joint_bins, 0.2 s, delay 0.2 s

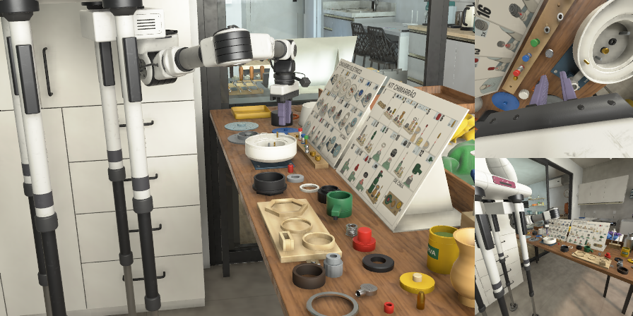R joints 80 103 -92 125 -80 82 -78, 615 -114 101, 0 0 -100, -85 -53 0, 24. Torso joints 613. Base. Camera -273 -1662 527, 40 87 -29, 90 -43 -3

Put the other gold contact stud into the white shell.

102 123 123 108 124 128 109 57 128 128 128 128
